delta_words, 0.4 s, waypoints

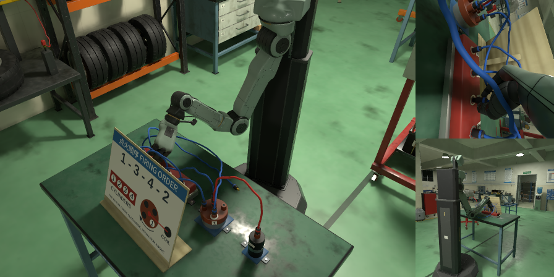R -227 1011 1085, -56 83 -1, 1 0 -100, 5, tips 20 38 148, 21 73 149, 8 52 89, -13 48 79. Base. Camera 1920, -1 64 77, 100 1 0

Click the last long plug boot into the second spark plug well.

R down 1 tipaway 0 close 5t503529489i505473489m500499493r500500494 B500500500
